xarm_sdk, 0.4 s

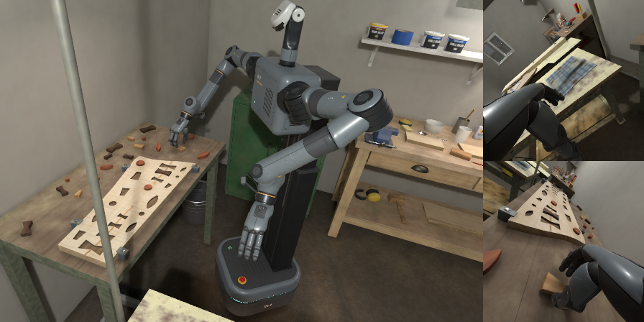R 410 -367 885, 0 0 -100, 85 53 0, 43, tips 17 17 123, 26 76 125, 6 76 124, -13 40 67. L 322 456 984, 0 0 -100, -60 -80 0, 96, tips 17 13 122, 29 -106 123, 6 -107 125, -18 -107 121. Base. Camera 645 1065 1725, -33 -77 -54, -94 33 11
right.set_servo_cartesian([410.1, -367.0, 884.9, -180.0, -0.3, 121.8])
right.set_gripper_position(380)
right.move_thumb(16.7, 16.9, 123.5)
right.move_index(26.2, 76.3, 124.7)
right.move_middle(5.6, 76.3, 124.3)
right.move_ring(-13.1, 40.5, 66.5)
left.set_servo_cartesian([322.1, 456.1, 984.3, -179.8, -0.1, -36.9])
left.set_gripper_position(850)
left.move_thumb(16.9, 12.6, 122.0)
left.move_index(29.1, -106.0, 123.5)
left.move_middle(5.6, -106.9, 124.6)
left.move_ring(-18.0, -107.0, 121.0)
base.move(0.0, 0.0, 0.0)

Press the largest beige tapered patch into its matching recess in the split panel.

right.set_servo_cartesian([409.6, -368.0, 881.9, -179.9, -0.3, 121.8])
right.set_gripper_position(377)
right.move_thumb(16.6, 17.2, 123.4)
right.move_index(26.3, 75.8, 124.6)
right.move_middle(5.6, 76.1, 124.3)
right.move_ring(-13.2, 40.5, 66.6)
left.set_servo_cartesian([321.8, 455.8, 984.5, -179.8, -0.1, -36.9])
base.move(-0.3, 0.0, 0.0)
